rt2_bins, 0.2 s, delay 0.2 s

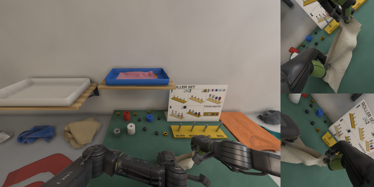R 369 -280 107, 1 -14 -99, 99 14 -1, 0, tips 17 44 122, 21 58 126, 4 53 125, -13 49 122, -28 51 109. L 336 -139 38, 4 -1 -100, -99 14 -4, 0, tips 16 -46 121, 20 -60 125, 4 -58 126, -13 -54 122, -28 -54 109. Base. Head 0 32. Camera 111 -1 611, 85 0 -52, 0 -100 0

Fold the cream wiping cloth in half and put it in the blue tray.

0 128 128 128 128 128 128 255 128 128 128 128 128 128 128 128 128 128 128 128 128 128 128 128 129 130 128 128 128 255 128 128 128 128 128 128 128 128 128 128 128 128 128 128 128 128 128 128 128 128
